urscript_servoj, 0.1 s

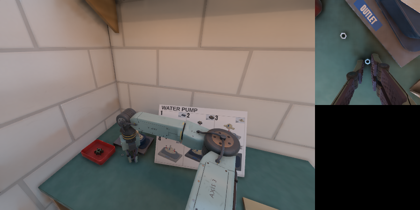R joints 41 98 -87 107 -81 90 43, 695 110 18, 0 0 -100, 39 -92 0, 14. Torso joints 604. Base. Camera 248 -3 545, 90 -3 -44, -4 -100 0
servoj([0.7101, 1.7180, -1.5216, 1.8660, -1.4189, 1.5759, 0.7542])
rq_move(225)
set_torso([0.604])
set_base([0.000, 0.000, 0.0000])

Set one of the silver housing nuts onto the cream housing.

rq_move(241)
set_base([0.000, 0.000, 0.0004])
